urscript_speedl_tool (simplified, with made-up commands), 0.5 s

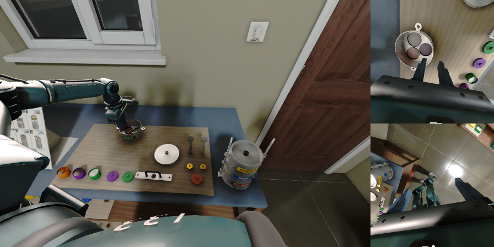R 448 234 0, -1 100 0, 62 1 -78, 110. L -298 495 513, 0 100 0, -4 0 -100, 29. Base. Head 23 43. Camera 614, 0 68 73, 100 0 0

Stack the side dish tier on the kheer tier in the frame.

right: speedl(in_tool([0.000, 0.000, 0.000, 0.00, 0.00, 0.00]), a=5)
right: rq_move(0)
left: speedl(in_tool([0.000, 0.000, 0.030, 0.00, 0.00, 0.00]), a=5)
left: rq_move(187)
set_base([0.000, 0.000, 0.000])
set_head([0.00, 0.00])
